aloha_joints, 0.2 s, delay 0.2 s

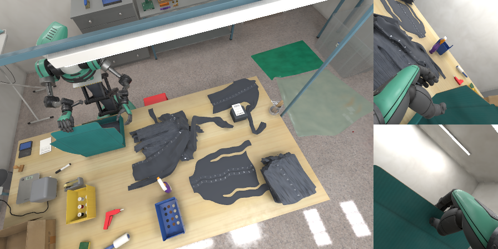R joints 80 1 -51 74 -14 -62 56, 730 51 428, 79 0 -61, 61 2 79, 0, tips 15 37 123, 20 53 123, 6 51 124, -12 52 122, -28 62 108. L joints 41 36 1 91 45 -59 85, 689 349 305, 65 -71 -28, -64 -71 30, 52, tips 15 -14 124, 21 -80 125, 4 -80 125, -12 -82 121, -27 -82 110. Torso joints 229. Base. Camera 1426 761 1450, -44 5 -90, 26 96 -8
[0.722, 0.621, 0.022, 1.582, 0.794, -1.034, 1.484, 0.54, 0.015, -0.014, 0.124, 0.021, -0.080, 0.125, 0.004, -0.080, 0.125, -0.012, -0.082, 0.121, -0.027, -0.082, 0.110, 1.390, 0.016, -0.885, 1.292, -0.248, -1.082, 0.969, 0.00, 0.015, 0.037, 0.123, 0.020, 0.053, 0.123, 0.006, 0.051, 0.124, -0.012, 0.052, 0.122, -0.028, 0.062, 0.108, 0.229, 0.000, 0.000, 0.000]

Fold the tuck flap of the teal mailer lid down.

[0.723, 0.619, 0.020, 1.577, 0.793, -1.032, 1.483, 0.54, 0.015, -0.013, 0.124, 0.021, -0.080, 0.125, 0.004, -0.081, 0.125, -0.012, -0.082, 0.121, -0.027, -0.082, 0.110, 1.236, 0.113, -1.011, 1.444, -0.696, -1.009, 1.301, 0.00, 0.020, 0.069, 0.106, 0.020, 0.041, 0.117, 0.005, 0.041, 0.118, -0.012, 0.046, 0.119, -0.028, 0.061, 0.108, 0.229, 0.000, 0.000, 0.000]
